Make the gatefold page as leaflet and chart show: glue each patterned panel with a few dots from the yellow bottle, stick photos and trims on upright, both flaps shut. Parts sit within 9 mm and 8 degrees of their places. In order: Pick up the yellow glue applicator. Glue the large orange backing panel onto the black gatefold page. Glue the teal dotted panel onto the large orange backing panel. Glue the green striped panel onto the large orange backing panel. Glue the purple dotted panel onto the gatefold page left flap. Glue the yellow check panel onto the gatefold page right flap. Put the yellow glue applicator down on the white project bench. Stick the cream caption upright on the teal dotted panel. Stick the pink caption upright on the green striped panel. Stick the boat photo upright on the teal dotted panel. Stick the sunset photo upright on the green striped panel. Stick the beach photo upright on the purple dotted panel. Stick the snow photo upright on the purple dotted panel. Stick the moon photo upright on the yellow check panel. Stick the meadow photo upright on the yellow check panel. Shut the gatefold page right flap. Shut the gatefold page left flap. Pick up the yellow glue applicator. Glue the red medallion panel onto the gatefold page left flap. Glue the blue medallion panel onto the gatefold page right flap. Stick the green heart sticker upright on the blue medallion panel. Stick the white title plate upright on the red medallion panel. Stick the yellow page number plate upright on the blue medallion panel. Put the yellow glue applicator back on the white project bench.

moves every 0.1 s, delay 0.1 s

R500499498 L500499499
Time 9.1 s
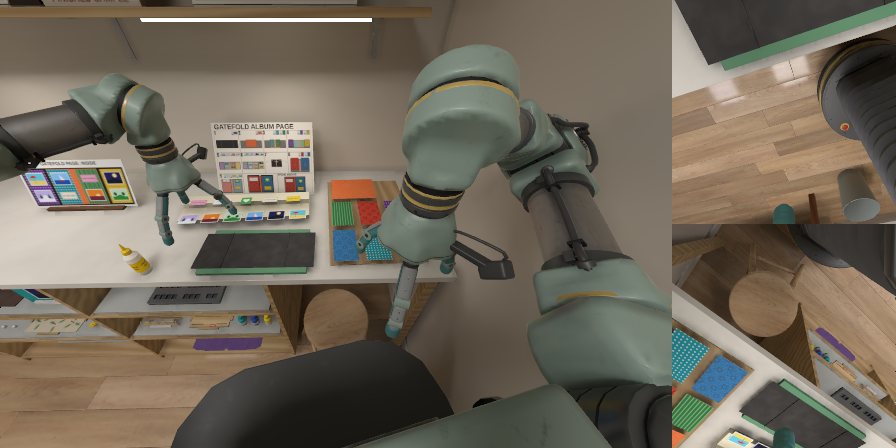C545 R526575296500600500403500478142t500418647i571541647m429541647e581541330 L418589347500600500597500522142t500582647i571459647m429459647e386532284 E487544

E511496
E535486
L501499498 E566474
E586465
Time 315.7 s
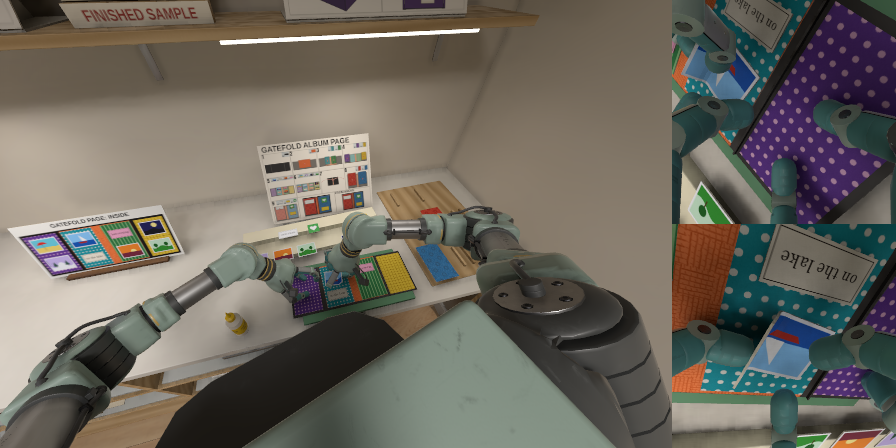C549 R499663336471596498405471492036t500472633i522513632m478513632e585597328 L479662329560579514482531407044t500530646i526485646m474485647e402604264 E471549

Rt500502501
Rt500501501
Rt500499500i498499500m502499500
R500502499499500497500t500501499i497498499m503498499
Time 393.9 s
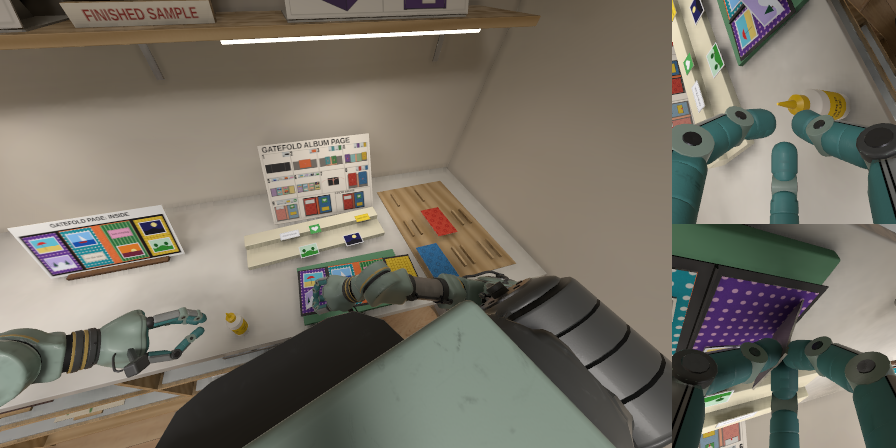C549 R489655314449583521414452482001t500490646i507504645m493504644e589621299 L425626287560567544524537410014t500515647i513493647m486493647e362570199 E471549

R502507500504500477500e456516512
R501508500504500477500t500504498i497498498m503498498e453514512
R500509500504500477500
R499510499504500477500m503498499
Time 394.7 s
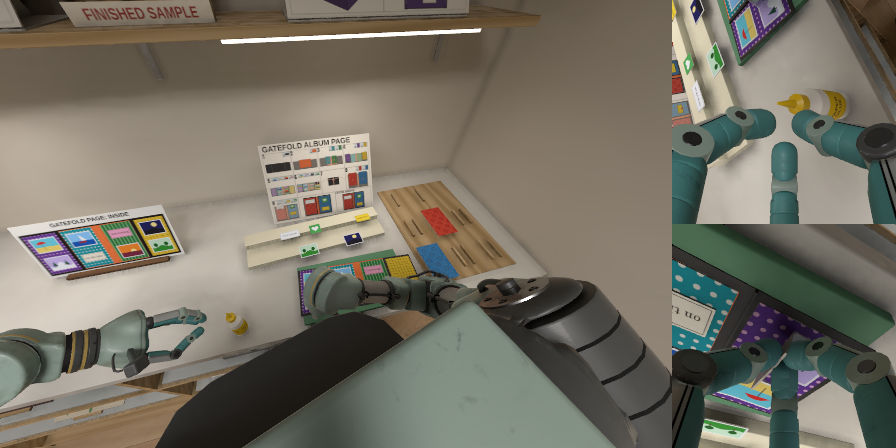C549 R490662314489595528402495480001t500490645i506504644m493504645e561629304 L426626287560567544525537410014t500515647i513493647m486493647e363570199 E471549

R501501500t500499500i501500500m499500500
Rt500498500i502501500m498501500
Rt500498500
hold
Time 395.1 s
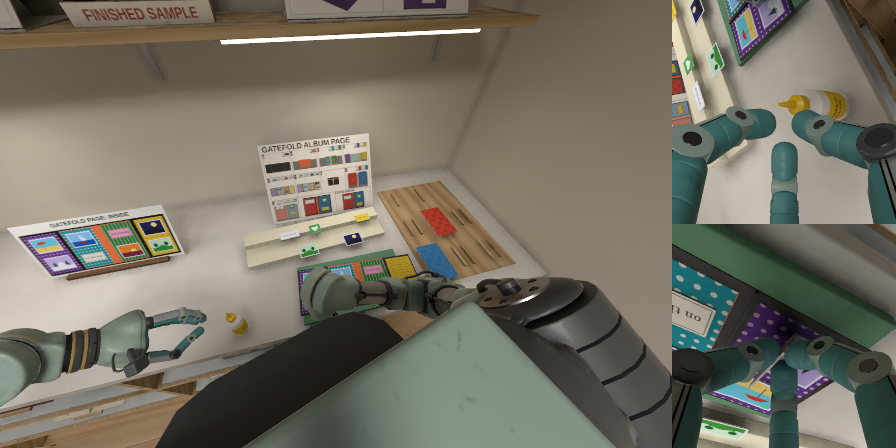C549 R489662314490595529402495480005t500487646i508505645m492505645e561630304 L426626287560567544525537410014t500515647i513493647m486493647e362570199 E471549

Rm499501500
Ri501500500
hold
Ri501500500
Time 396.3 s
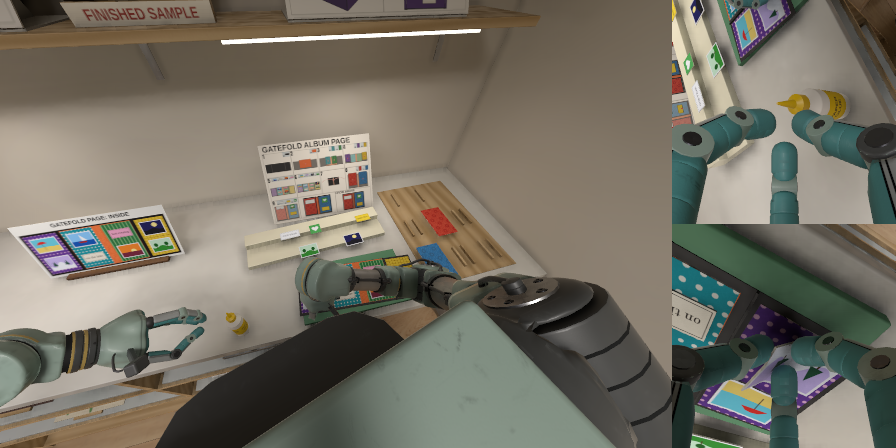C549 R489662314497599514402500481014t500483645i513508644m488507645e558624313 L426626287560567544525537410014t500515647i513493647m486493647e363570199 E471549

R501499502484501492500t500496501i505502502
R501499502483500492500t500497501i502501501
R501499501485500494500t500503499i497498499m504498499
Rt500504499i495497498
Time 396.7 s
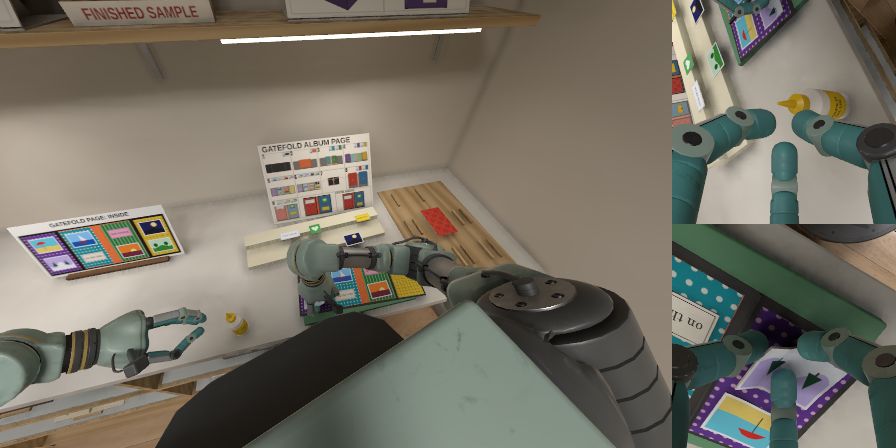C549 R489662314507599492402505481019t500481646i515508646m487508645e554616322 L426626287560567544524537410014t500515647i513493647m486493647e363570198 E471549

R501499500497500499500
Ri498499499
Rm500499500
hold
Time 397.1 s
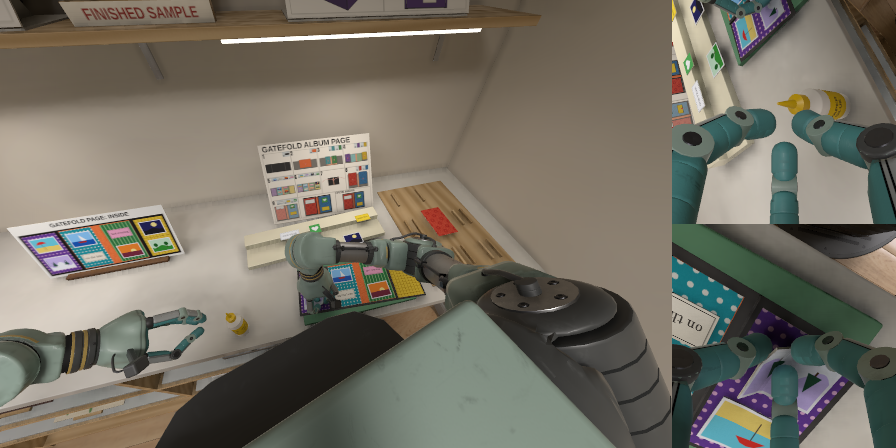C549 R489662314508599491402506480014t500483645i512507644m489507645e554616323 L426626287560567544524537410014t500515647i513493647m486493647e363570199 E471549

hold
R502501499m499500500
R503504498t500499500i503502501m497501501
R503506498t500497501i505503502m494503502
R502506499t500496501i506503502m493503502
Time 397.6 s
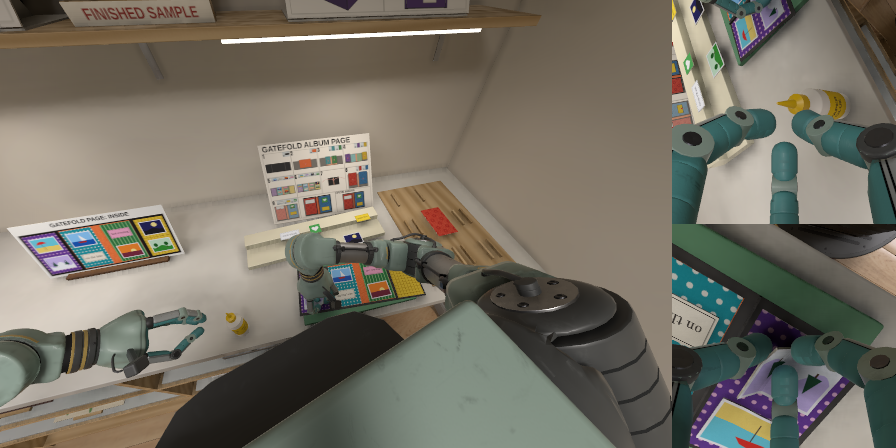C549 R489663314507599491402506481017t500481646i514508645m488508644e554617322 L426626287560567544525537410014t500515647i513493647m486493647e363570199 E471549

R502504499t500497501m492503502
Rt500496501i504502501m489505504
R503503498m487505504
R504502498t500494500i505503500m484507505
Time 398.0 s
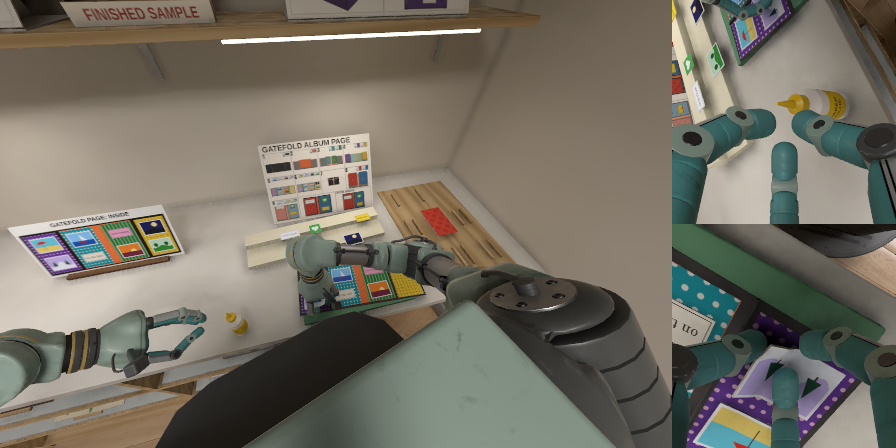C549 R489664314507599491402505480022t500479646i518510646m488508643e554617322 L426626287560567544524537410014t500515647i513493647m486493647e363570199 E471549

R505502497t500493500i505503500m482508505
R505501497t500492500i505503500m481509505
R505501496m478511506
R505501497t500496500i504502500m476512505
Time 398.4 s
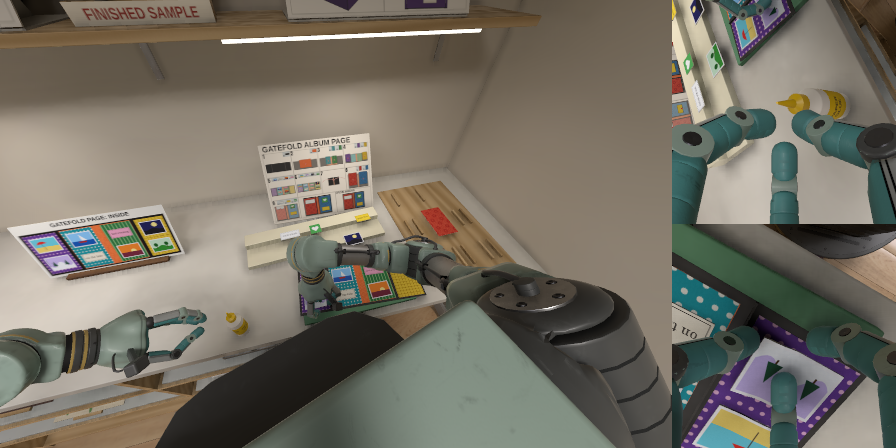C549 R490664313507599491402505480034t500472646i523513646m482510644e555617322 L426626287560567544524537410014t500515647i513493647m486493647e363570199 E471549

Ri503502500m477512505
R504502498t500496500i504503500m476513504
Rt500498500i503502500m477512504
R504502498t500497500i504502500m476513503
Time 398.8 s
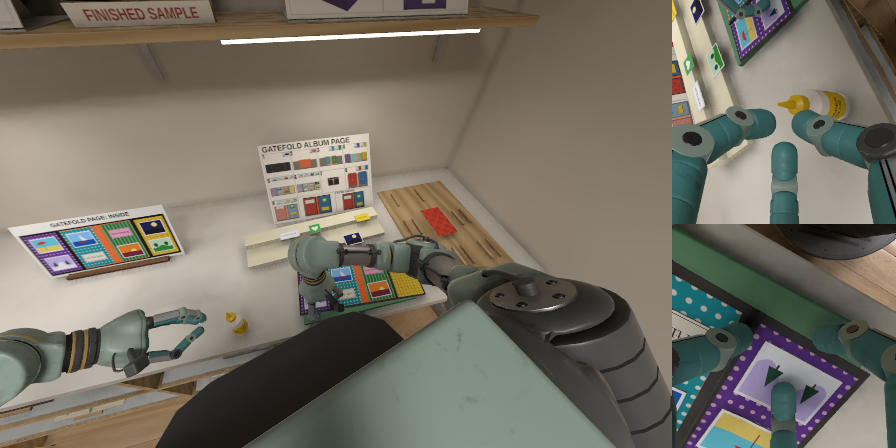C549 R491663312507599492402505480047t500468646i527516646m473515645e556617322 L426626287560567544525537410014t500515647i513493647m486493647e362570199 E471549

R504502498m478512503
R504503498t500498500i502501500
R503503498m482510503
Rm485508503
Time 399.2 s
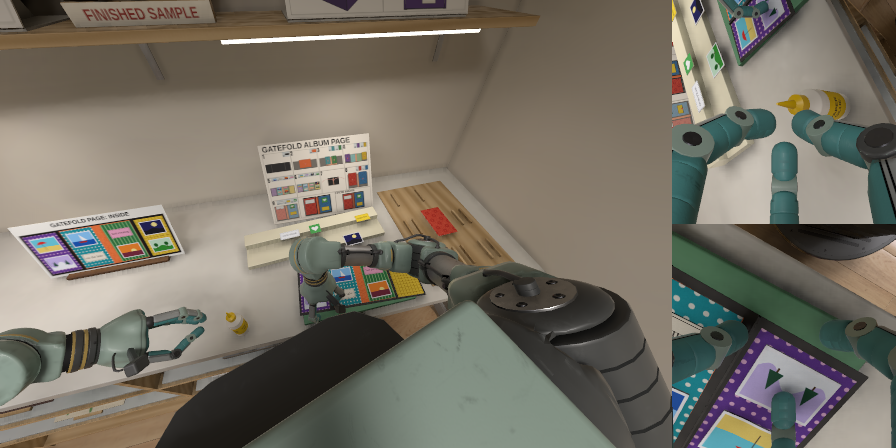C549 R491662312506599492402505480057t500465646i530517647m465520646e556616322 L426626287560567544524537410014t500515647i513493647m486493647e362570199 E471549

Rm487507503
Rm489507503
Rm490506503
Rm491506503
R502505500m492505503
R502504500m493505503
R503497499m493505502
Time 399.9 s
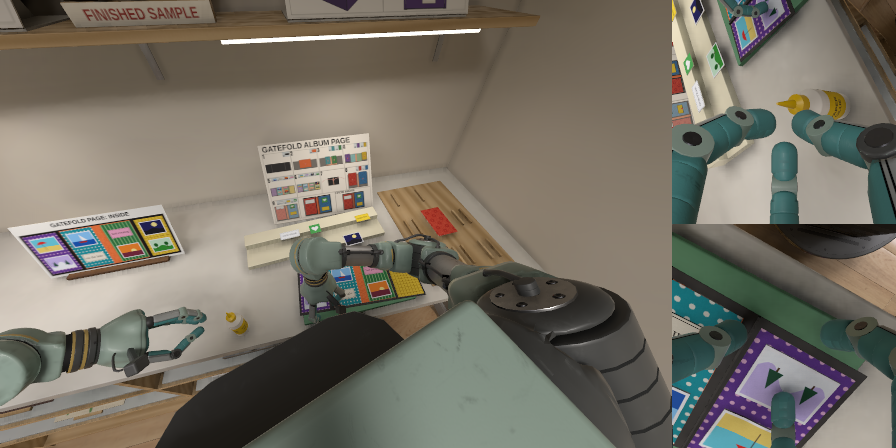C549 R491662312506600493402505481057t500465646i530517647m465520647e556616323 L426626287560567544525537410014t500515647i513493647m486493647e362570199 E471549

R502491500499500499500t500504500i496498500m500501501
R495489505504500503500t500510500i491495500m512493499
R488491511508500507500t500510500i496498500m514492498e496505495
R483496514508500507500t500505500i496498500m513492498
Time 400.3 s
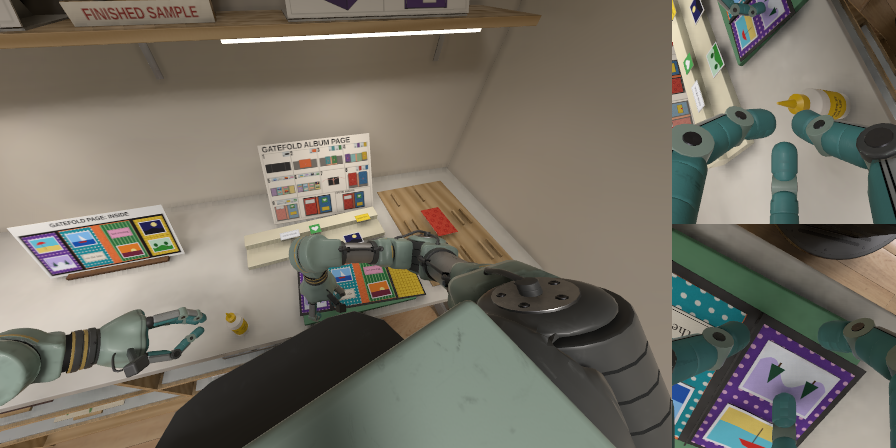C549 R490660312504600495402503481047t500471646i525515647m469518648e556615323 L426626287560567544524537410014t500515647i513493647m486493647e363570198 E471549

R483500514m505497499
R488502510t500504499i493496498m507496497
R494504505t500501500i497498500m502499499
R499504501t500503499i496497498m506497498
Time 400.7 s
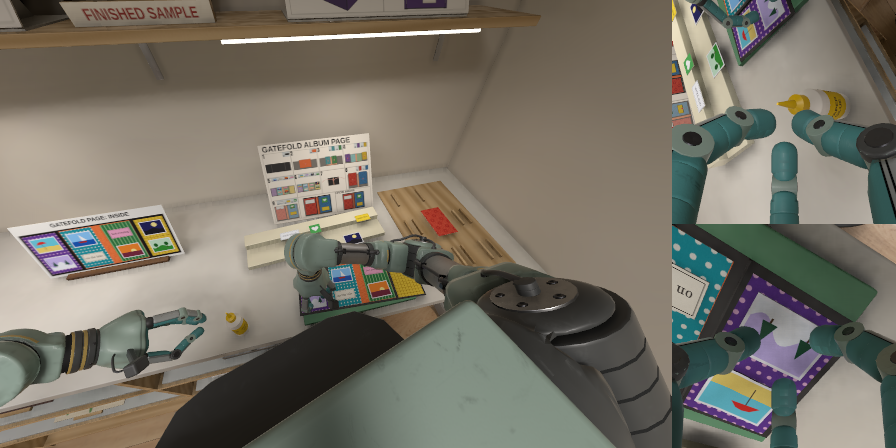C549 R485660318500600500402500481033t500476646i521512646m479512646e553617322 L426626287560567544525537410014t500515647i513493647m486493647e363570199 E471549

R501505499t500499501i501501501m499501501
R502506499i501501501m499500501
R502507499m498501501
R501507499
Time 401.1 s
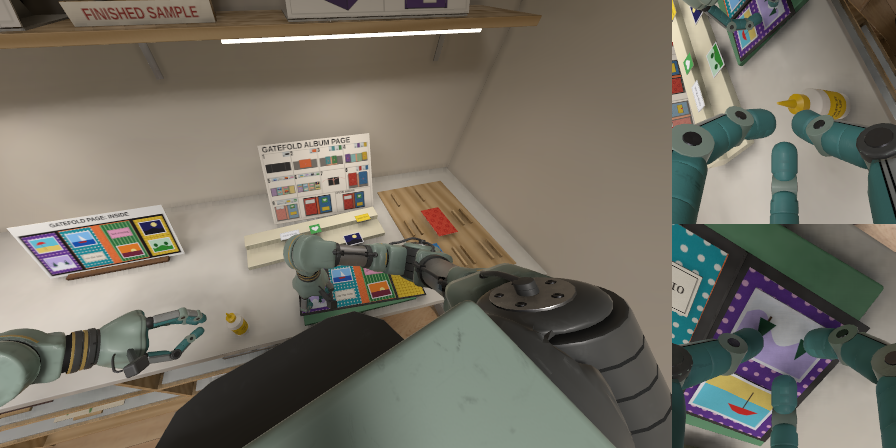C549 R484662317500600500402500481032t500476647i521512646m479512646e553619320 L426626287560567544524537410014t500515647i513493647m486493647e363570198 E471549

R501507500
hold
hold
hold
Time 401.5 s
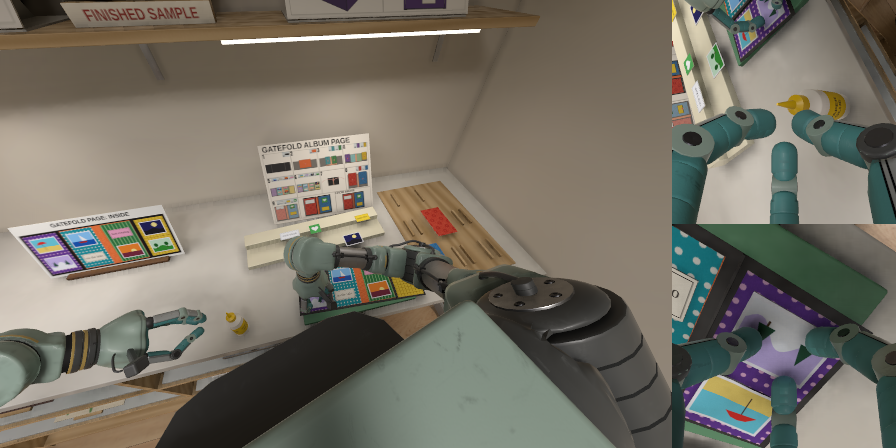C549 R484663318500600501402500481033t500475647i521512646m479512646e553619320 L426626287560567544525537410014t500515647i513493647m486493647e362570199 E471549

hold
hold
hold
R502500499
R502494501m499500501e500499501
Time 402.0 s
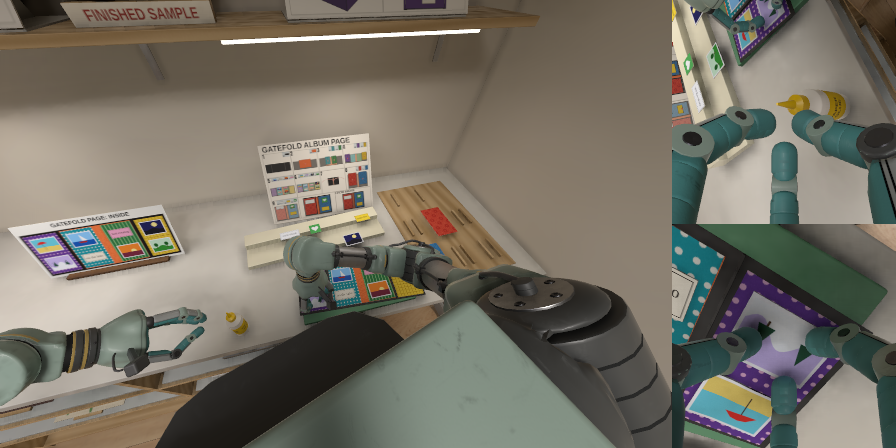C549 R484663318500600500402500481033t500475647i521512646m479512646e552619320 L426626287560567544524537410014t500515647i513493647m486493647e362571199 E471549

R501489509e499495505
R499486519e497491509
R497489530m501500500e495490510
R496494535e493494507
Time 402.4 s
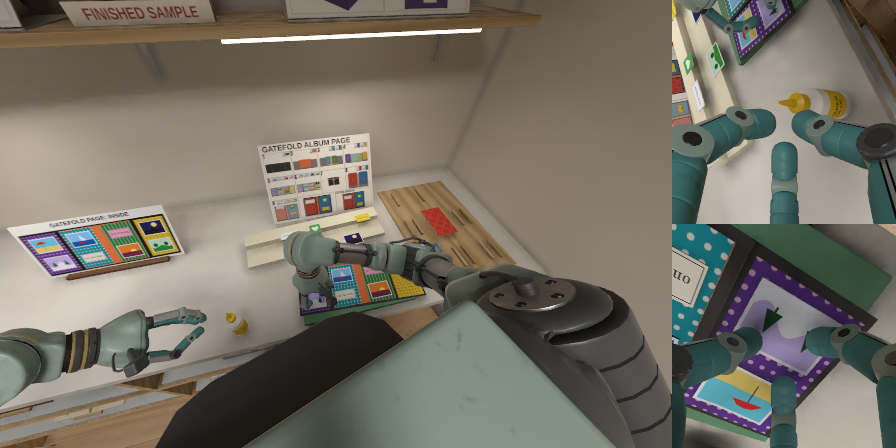C549 R484660324500600500402500481033t500476647i521513647m478512647e552617322 L426626287560567544525537410014t500515647i513493647m486493647e363570198 E471549

R497501533e493499502
R498505527e493502498
R500508516
R500509506
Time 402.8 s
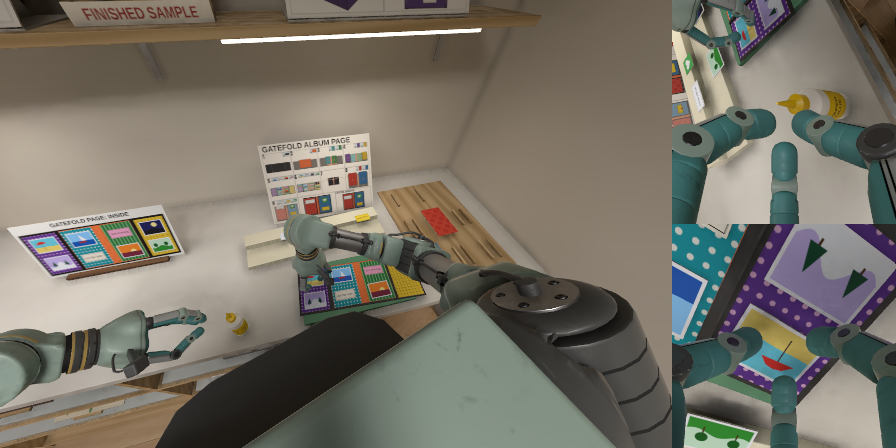C549 R482661333500600500402500481033t500476647i521513647m479512647e550617322 L426626287560567544525537410014t500515647i513493647m486493647e363570198 E471549

R501510500
R501508499
R502506499
hold
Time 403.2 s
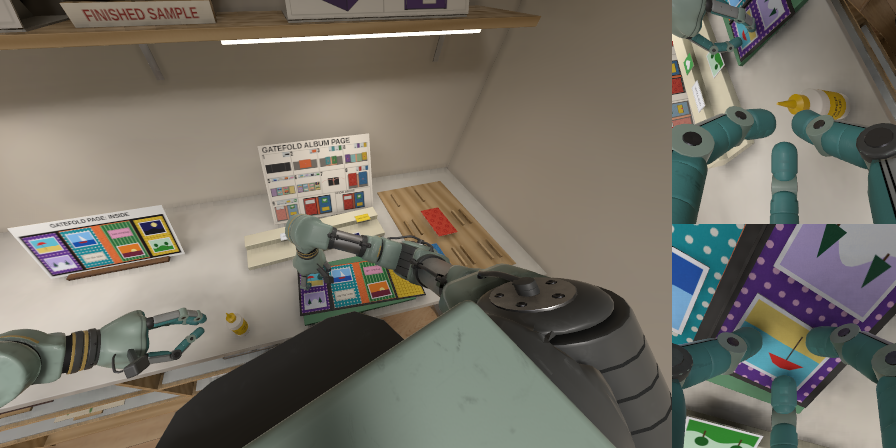C549 R482664335500600501402500481033t500475647i521512647m479512647e550618321 L426626287560567544524537410014t500515647i513493647m486493647e362570199 E471549

hold
R502505499
R502500499
R502494499m499500500
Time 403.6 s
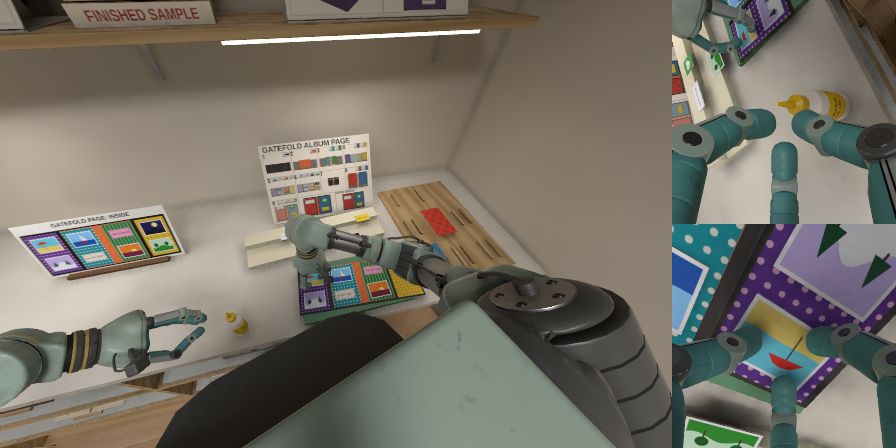C549 R482664335500600501402500481033t500475647i521512646m479512647e550618322 L426626287560567544524537410014t500515647i513493647m486493647e362571199 E471549

R502484499
R501474499
R501469499e498482517
R502470499e498482517
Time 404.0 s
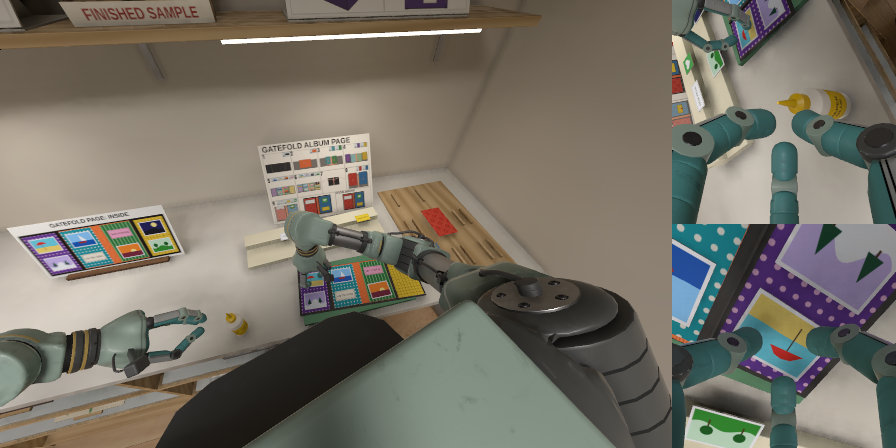C549 R482658334500600500402500481033t500476647i521513647m478512647e551613325 L426626287560567544524537410014t500515647i513493647m486493647e363570198 E471549

R502479499m501500500
hold
hold
hold
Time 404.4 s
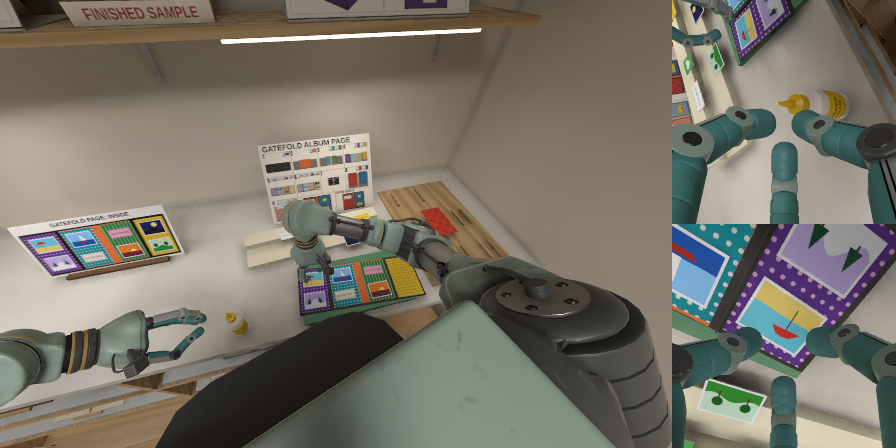C549 R482651334500600500402500481033t500476647i521513647m479512647e550609329 L426626287560567544525537410014t500515647i513493647m486493647e363570198 E471549

hold
R517501497
R534503494
R551504492e548503490
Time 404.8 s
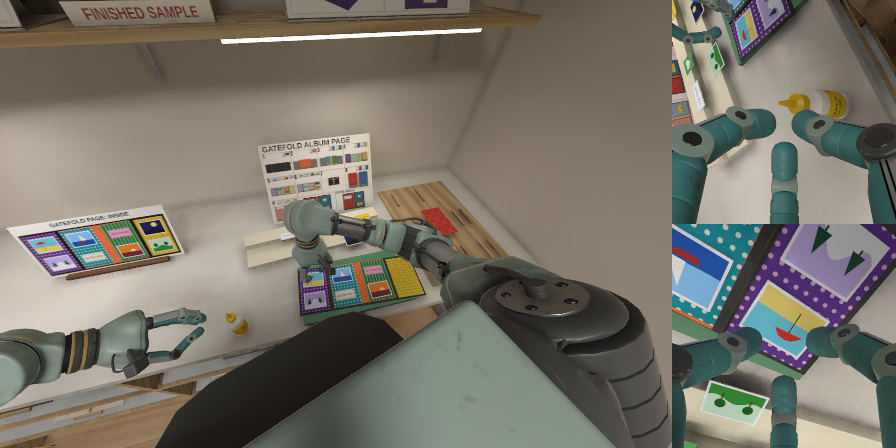C549 R487652333500600500402500481033t500476647i521513647m479512647e556610328 L426626287560567544525537410014t500515647i513493647m486493647e363570198 E471549

R557505491e554503485
R560506490e557501481
R560506490e558498479
R560506490e558495476
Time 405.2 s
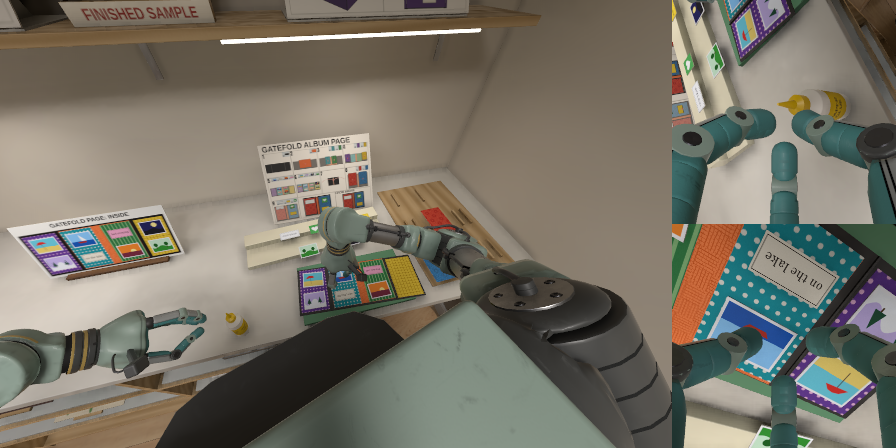C549 R508654330499600501402499481033t500476647i521513647m479512647e576610322 L426626287560567544524537410014t500515647i513493647m486493647e362570198 E471549

R560506490e557492473
R558507490e555489471
R553508491e549487471
R540513493
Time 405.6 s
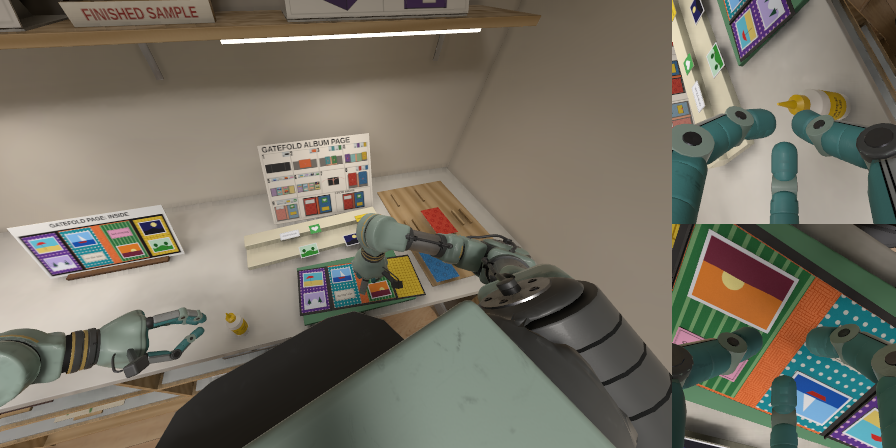C549 R529657327499600500402500481033t500476647i521513647m479512647e597606311 L426626287560567544524537410014t500515647i513493647m486493647e362570199 E471549

R524517496
R510517498
R503513499
R501508499
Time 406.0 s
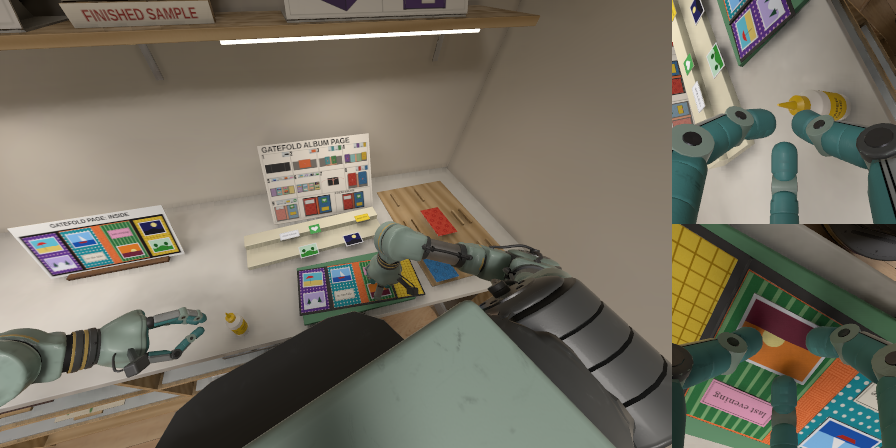C549 R535663326500600500402500481033t500476647i521513647m479512647e602607305 L425626287560567544524537410014t500515647i513493647m486493647e362570199 E471549

R500506499
hold
Rm499500500
hold
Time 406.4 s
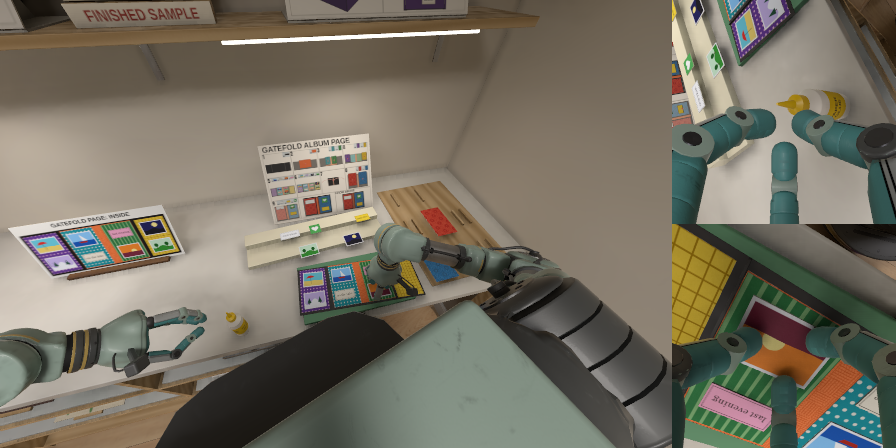C549 R535663327500600501402500481033t500475647i521512646m479512646e602607306 L425626288560567544525537410014t500515647i513493647m486493647e362571200 E471549

hold
R501501499m499501500
R501495499
R501488499
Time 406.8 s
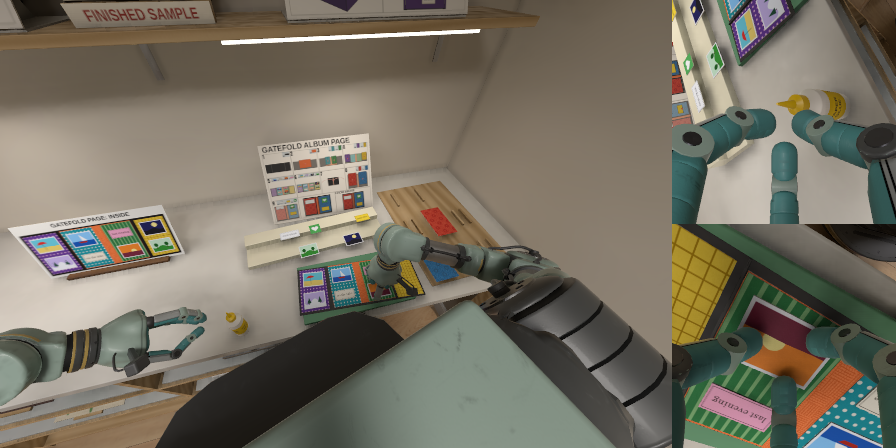C549 R535663326500600500402500481033t500476647i521513647m478512646e602606306 L425626287560567544524537410014t500515647i513493647m486493647e362571199 E471549

R500480499
R500476499e501489511
R500475499m501500500e500489511
R501483499
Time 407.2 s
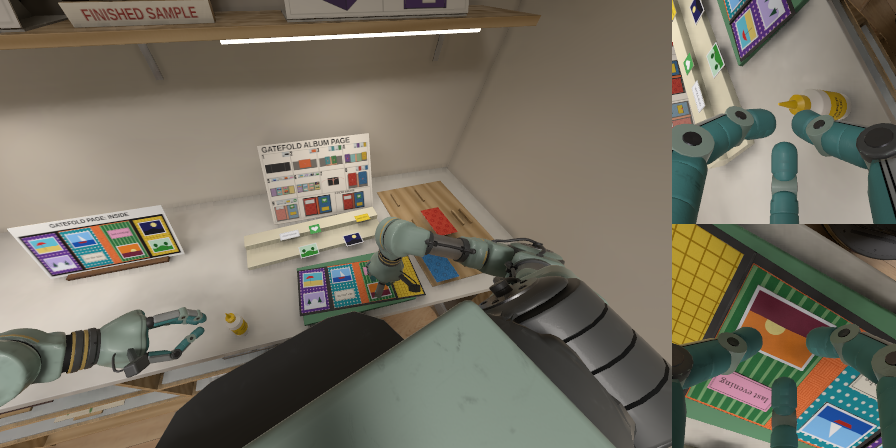C549 R535656326500600500402500481034t500476647i521513647m478513646e603602309 L425626287560567544524537410014t500515647i513493647m486493647e362570199 E471549

R501491499
hold
hold
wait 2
R500499499
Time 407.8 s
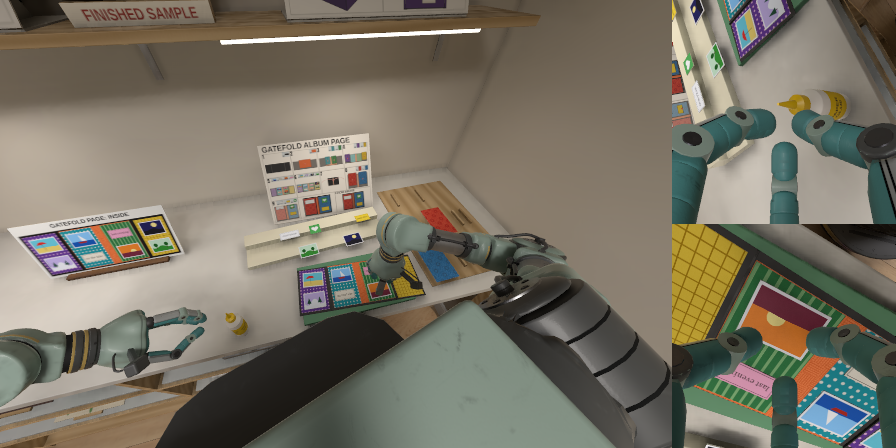C549 R535654326500600500402500481033t500476647i521513647m479513646e603601310 L426626287560567544524537410014t500515647i513493647m486493647e362570199 E471549

hold
R500499499
R500499499
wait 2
R506488502501505500500t500497500i503501500m497501500
R512478505503512501500
R519476510505522502500t500497500
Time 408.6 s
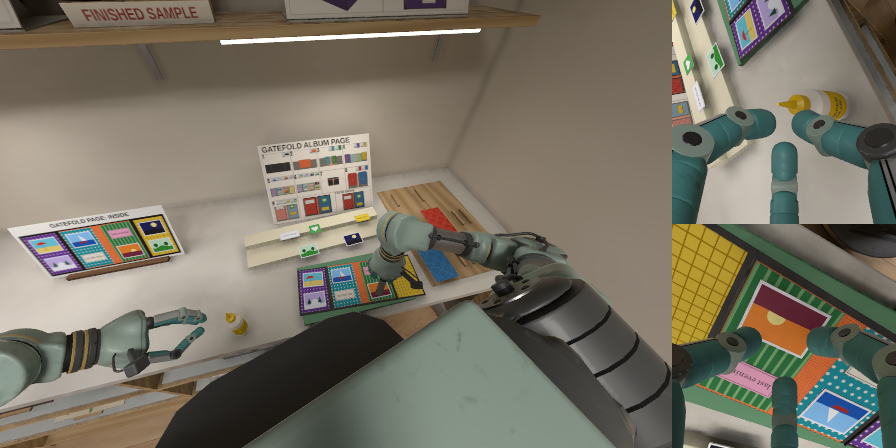C549 R537649327499600503401499490038t500473647i523513647m477513646e605598311 L426626287560567544524537410014t500515647i513493647m486493647e362570199 E471549

R524483512507530503500
R528490513508535504500e528475486
R530494514508537506500e528474482
R530496515508537507500e527473481
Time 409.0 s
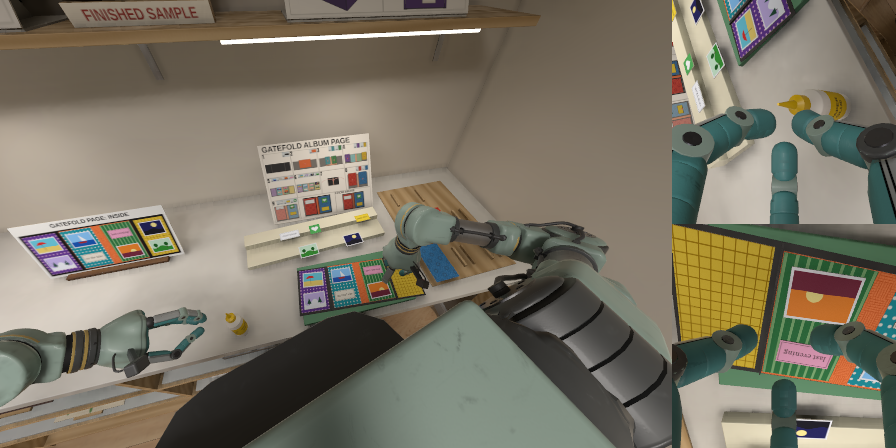C549 R545646332497599511404494527039t500472647i524514647m476514646e615588307 L426626287560567544524537410014t500515647i513493647m486493647e362570199 E471549

R530497515508536508500
R530498515508536508500
R530499515507535509500
R527500514506532509500e517462491
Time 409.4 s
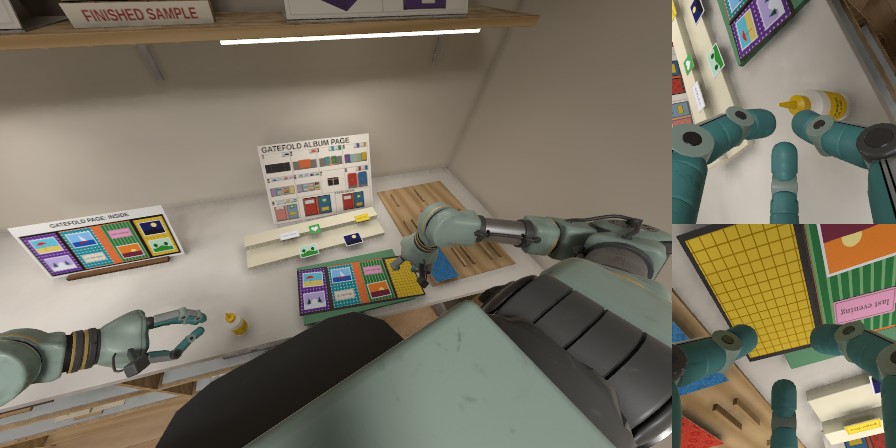C549 R556646338495597523427481566039t500472647i524514647m476514646e624574301 L425626287560567544524537410014t500515647i513493647m486493647e362570199 E471549

R523501512506528509500e514488481
R522503510505527510500e511520465
R526506511505529511500e510539452
R529510512505529511500
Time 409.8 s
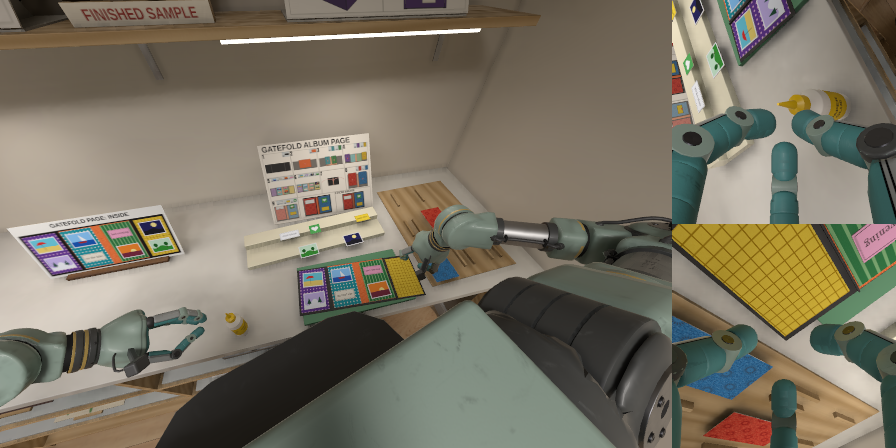C549 R566647344492594532463467587039t500472647i524514647m476514646e628576290 L425626287560567544524537410014t500515647i513493647m486493647e362570199 E471549

R524517510505522508500
R515519507503513505500
R506514503
hold
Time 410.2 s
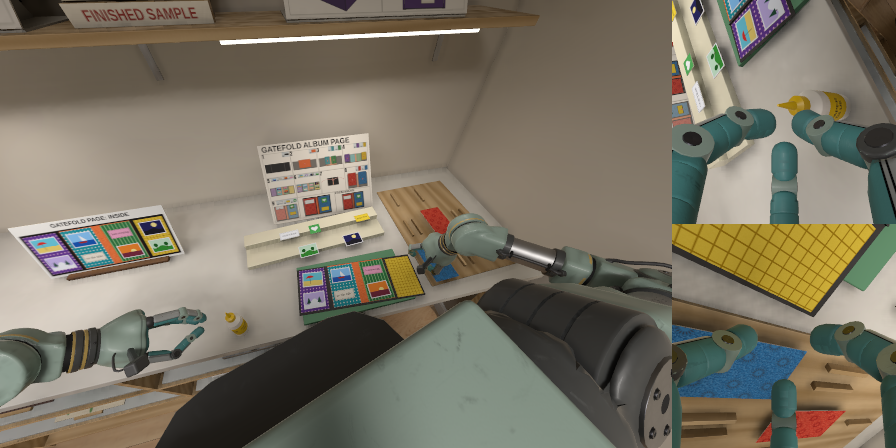C549 R571653347492593536480463591039t500472647i524514647m476514646e628586281 L425626287560567544524537410014t500515647i513493647m486493647e362570199 E471549

R500500499
hold
hold
hold
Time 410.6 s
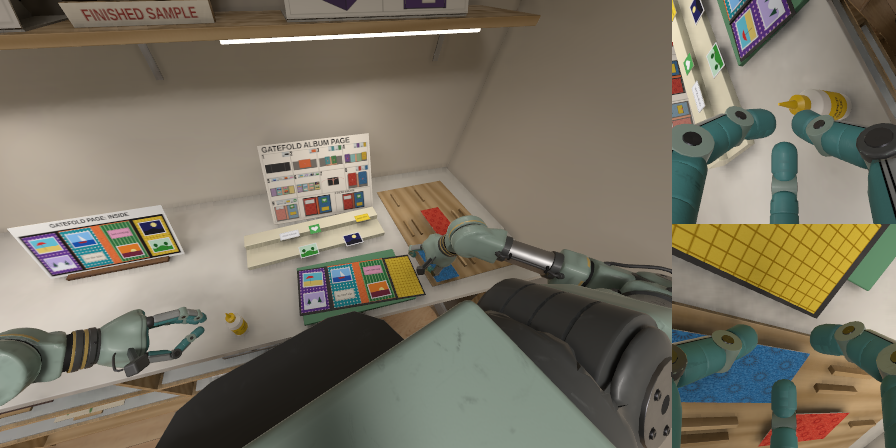C549 R571653347492593537480463591039t500472647i524514647m476514646e628586280 L425626287560567544524537410014t500515647i513493647m486493647e362570199 E471549

R500510500
R500521500
R500525500
R499520499
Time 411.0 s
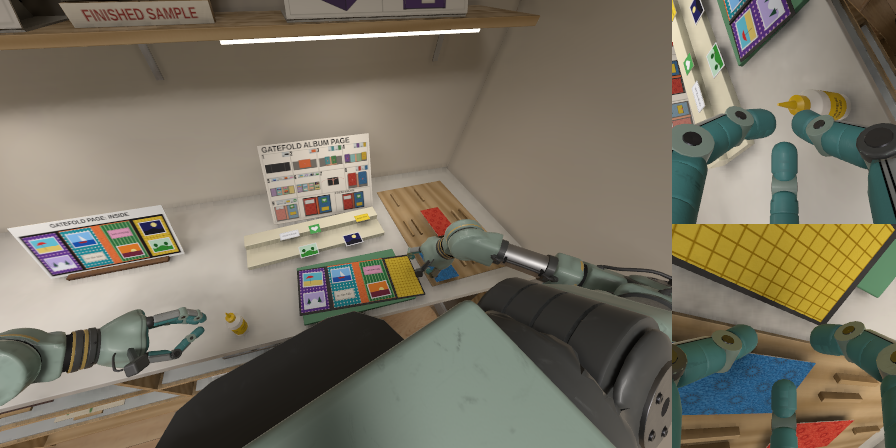C549 R571659347492593537480463591039t500472647i524514647m476514646e627590280 L425626287560567544524537410014t500515647i513493647m486493647e362570199 E471549

R496512499
R493506499
R490501500
R488500502
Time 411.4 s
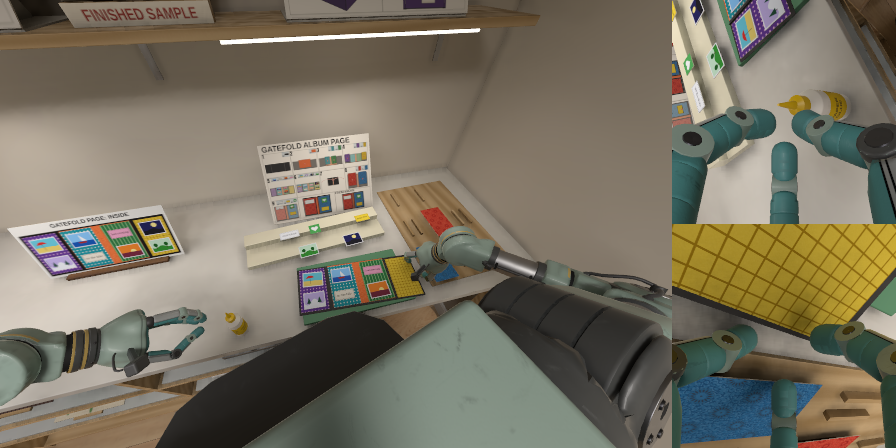C549 R568663348492593537480463591039t500472647i524514647m476514646e625594280 L425626287560567544524537410014t500515647i513493647m486493647e362570199 E471549

R488499504
R489499504
R492499503
R496498501
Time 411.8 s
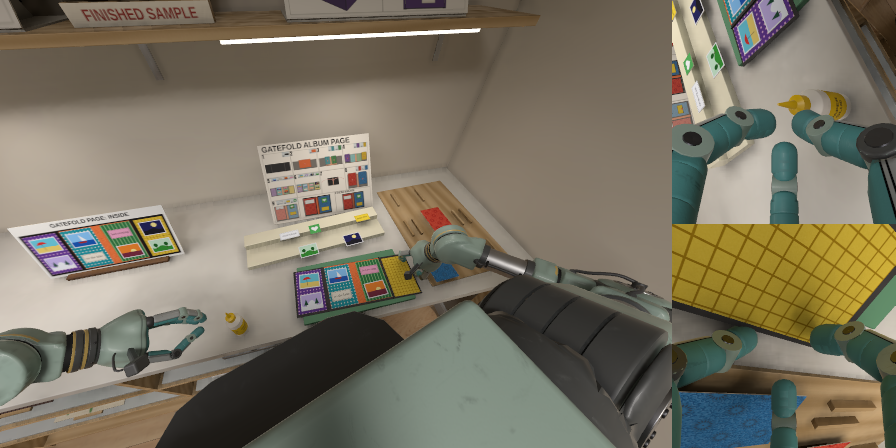C549 R565663349492593537480463590039t500472647i524514647m476514646e622596283 L425626287560567544524537410014t500515647i513493647m486493647e362570199 E471549

R499494499
R500488498t500500499
R501482499
R501478499
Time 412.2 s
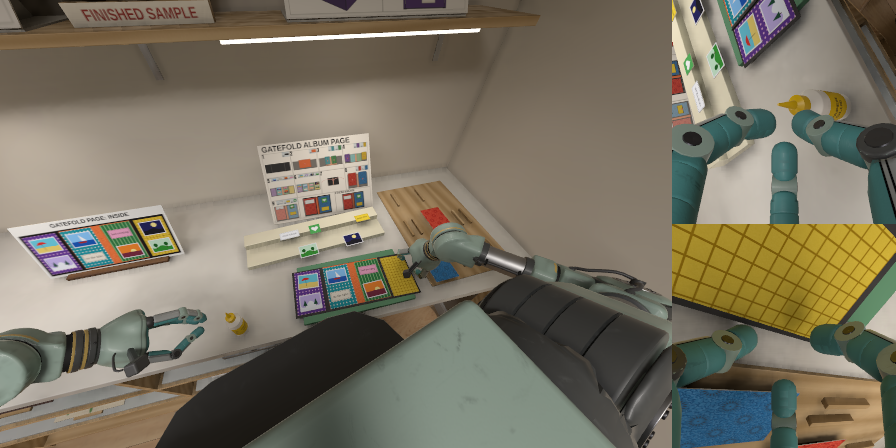C549 R564660349492593537480463591039t500472646i524514647m476514646e623594284 L425626287560567544524537410014t500515647i513493647m486493647e362570199 E471549

R501476500
R500477499t500500501
R500483499
hold
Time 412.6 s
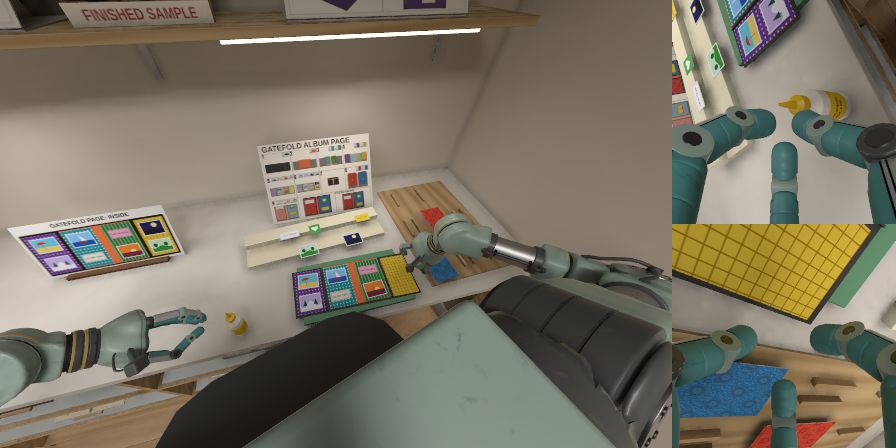C549 R564652349492593537480462590039t500472647i524514647m476514646e625588287 L425626287560567544524537410014t500515647i513493647m486493647e362570199 E471549

hold
hold
R496488502499495500500t500496500i503502500m497502500
R491479506498489499500t500495500i504503500m496503500e500481520
R484477511497480498500e497475531
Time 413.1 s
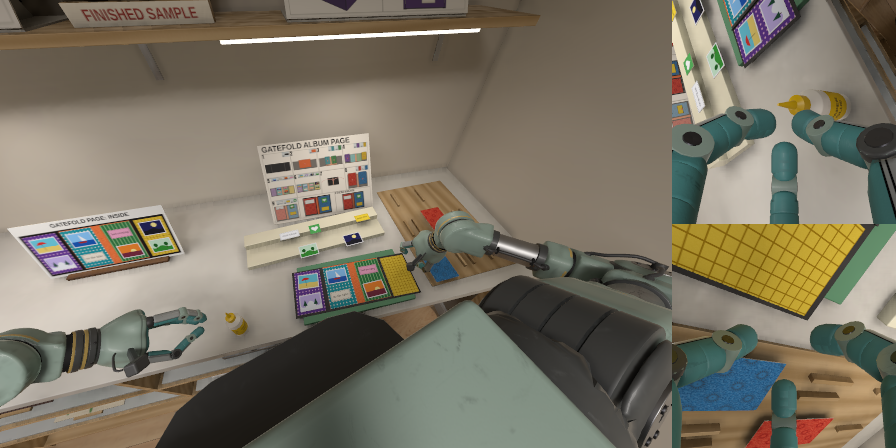C549 R564650350491593536477463590042t500470647i525514647m475514646e626584290 L425626287560567544524537410014t500515647i513493647m486493647e362570199 E471549

R480485514495472497500e493479534
R477492516494467498500e489488533
R476495517495465499500m499500500e484502528
R476497517496465501500e481515522
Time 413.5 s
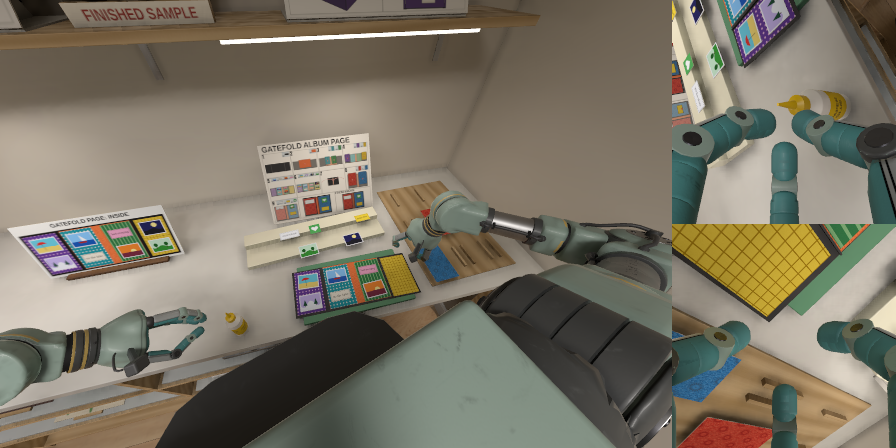C549 R556645355483595525446470579049t500467647i528516647m472517646e622579301 L425626287560567544524537410014t500515647i513493647m486493647e362570199 E471549

R475498517497464502500e478524520
R475499517498464503500e474527520
R475501516499464504500e472528520
R475501517500465505500e469527520
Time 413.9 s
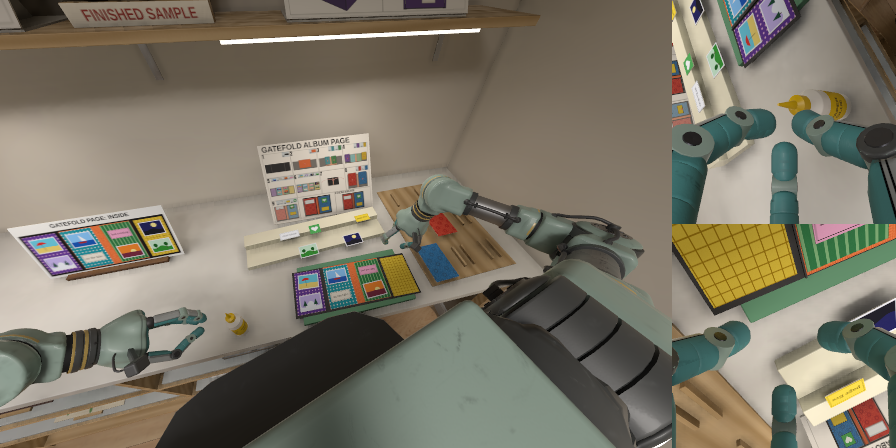C549 R547645361473596511418471549049t500467647i528517647m472516647e614588308 L425626287560567544524537410014t500515647i513493647m486493647e362570199 E471549

R474503517501465506500
R474503517502465507500
R474505517503465509500
R474508517504466510500
